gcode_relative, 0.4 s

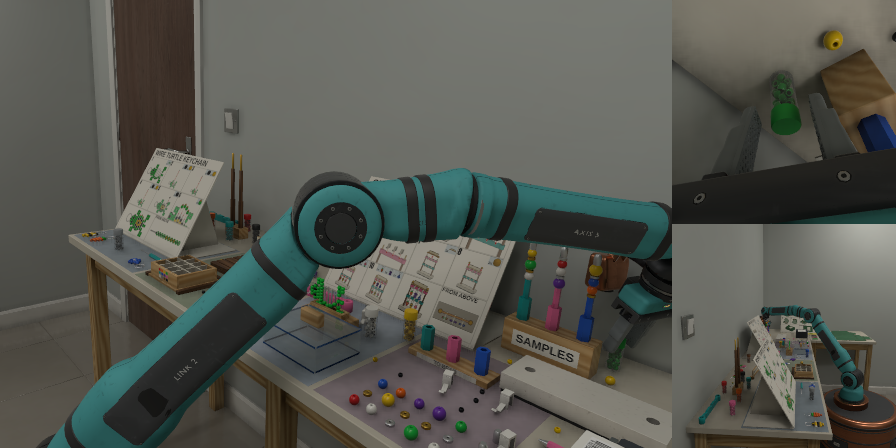R 779 -587 857, 14 32 -94, -91 41 0, 44. Base. Camera -167 -714 1233, 74 63 -23, 65 -76 5

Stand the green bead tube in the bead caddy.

G91 G1 X0.1 Y-0.2 Z0.1 A0.1 B0.1 C0.0 S0.2
